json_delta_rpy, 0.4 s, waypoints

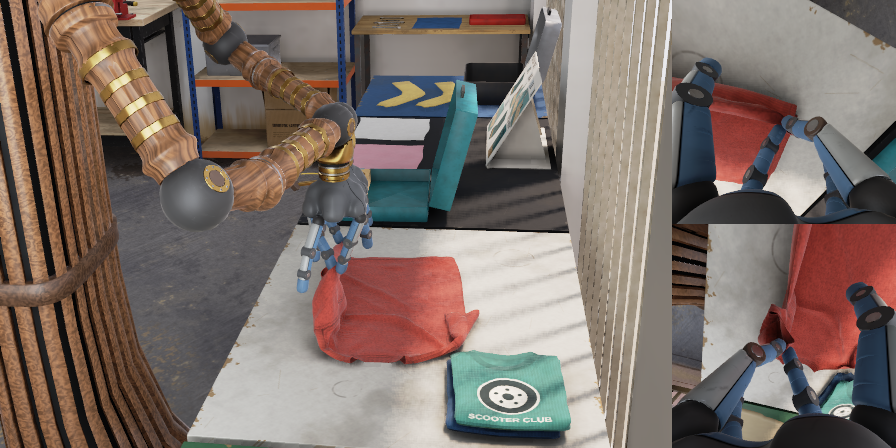R 484 5 152, -1 0 -100, 90 -44 -1, 0, tips 0 -9 181, 115 0 177, 0 8 183, -116 0 177. L 455 316 70, 0 0 -100, -91 42 0, 0, tips 0 9 180, 116 0 177, 0 -9 179, -116 0 177. Base. Camera 716 -1584 911, -13 91 -39, 99 13 -3

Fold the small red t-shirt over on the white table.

{"right": {"position": {"x": 39.0, "y": 0.6, "z": -23.5}, "rotation": {"roll": 0.1, "pitch": -0.6, "yaw": -6.8}, "thumb": {"thumb_x": 0.0, "thumb_y": 37.7, "thumb_z": -27.9}, "index": {"index_x": 0.1, "index_y": 0.0, "index_z": -0.1}, "middle": {"middle_x": -0.3, "middle_y": -54.0, "middle_z": -43.7}, "ring": {"ring_x": 0.1, "ring_y": 0.0, "ring_z": 0.1}}, "left": {"position": {"x": 16.3, "y": 1.4, "z": -9.9}, "rotation": {"roll": 0.1, "pitch": -0.2, "yaw": -0.1}, "thumb": {"thumb_x": 0.0, "thumb_y": -34.2, "thumb_z": -25.4}, "index": {"index_x": -0.2, "index_y": 0.0, "index_z": 0.1}, "middle": {"middle_x": -0.1, "middle_y": 44.7, "middle_z": -38.4}, "ring": {"ring_x": 0.1, "ring_y": 0.0, "ring_z": 0.1}}, "base": {"forward": 0.0, "left": -0.1, "turn_left": 0.0}}
